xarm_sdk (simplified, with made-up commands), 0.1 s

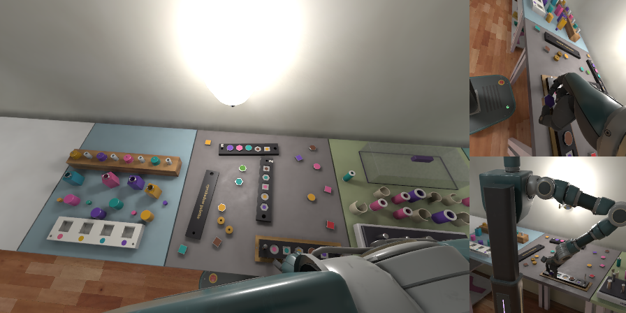R 94 -178 51, 0 0 -100, 73 68 0, 13, tips 17 27 106, 18 66 108, 7 45 62, -10 43 56, -22 42 51. Base. Camera 117 -17 753, 52 -9 -85, -17 -99 0
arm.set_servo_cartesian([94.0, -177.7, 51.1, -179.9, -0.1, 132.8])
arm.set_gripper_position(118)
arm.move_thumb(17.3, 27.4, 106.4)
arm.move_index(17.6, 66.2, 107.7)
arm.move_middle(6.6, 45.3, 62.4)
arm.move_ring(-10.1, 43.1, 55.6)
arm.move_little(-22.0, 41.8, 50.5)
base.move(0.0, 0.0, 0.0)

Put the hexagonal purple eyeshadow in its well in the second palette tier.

arm.set_servo_cartesian([93.8, -177.9, 30.9, -179.8, -0.1, 132.9])
arm.set_gripper_position(0)
arm.move_thumb(17.9, 32.8, 104.9)
arm.move_index(18.4, 60.7, 105.8)
arm.move_ring(-10.2, 43.4, 55.5)
arm.move_little(-21.6, 41.8, 50.5)
